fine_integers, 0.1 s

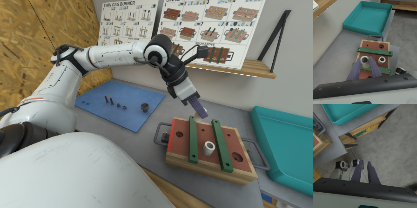R 330 -300 198, 0 0 -100, -26 -97 0, 20. L 455 145 219, 46 -43 -78, -68 -74 1, 30. Base. Head 45 38. Camera 132 61 477, 56 55 -61, 70 -71 0
32983,-29981,19804,-31100,4097,-5,1994,45478,14534,21940,25678,-9952,8945,3027,0,0,0,7786,6603

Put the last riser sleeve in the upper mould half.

32989,-29981,19818,-31092,4095,-2,1994,47348,10082,21072,24090,-11456,9298,42,0,-1,3,7782,6604
